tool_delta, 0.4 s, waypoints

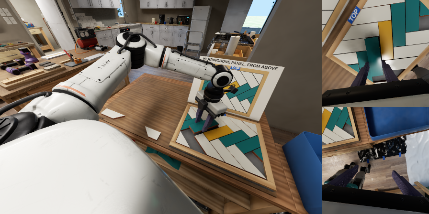R 401 241 -102, 0 100 0, 70 0 -72, 128. L 199 428 344, -1 100 0, 35 0 -94, 47. Base. Head 46 42. Camera 493, 0 67 74, 100 0 0

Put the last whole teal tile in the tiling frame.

R500500500 L504504503500501503490
